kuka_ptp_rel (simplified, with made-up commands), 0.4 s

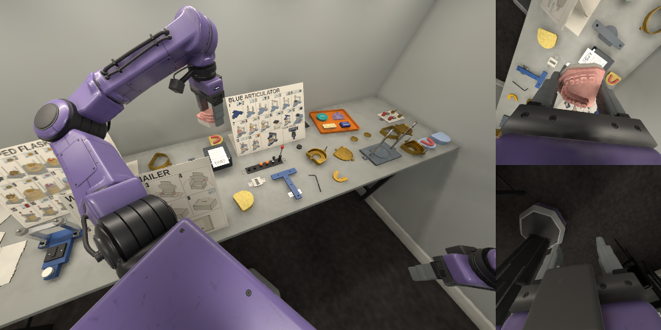R joints 147 67 30 125 -51 -89 43, 411 -300 183, 0 0 -100, 47 -88 0, 63. L joints 158 80 48 110 -15 -143 77, 400 401 360, 0 0 -100, 14 99 0, 64. Torso joints 816. Base. Head 37 52. Camera 111 44 675, 50 37 -79, 60 -80 0

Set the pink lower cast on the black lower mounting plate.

R: PTP_REL {A1 0.10, A2 0.13, A3 -0.07, A4 0.06, A5 -0.03, A6 -0.07, A7 0.00}
L: PTP_REL {A1 0.18, A2 0.04, A3 -0.06, A4 0.01, A5 0.18, A6 -0.23, A7 0.17}
L: GRIP(58.8)
SET_base({forward 0.0, left 0.0, turn_left 9.98})
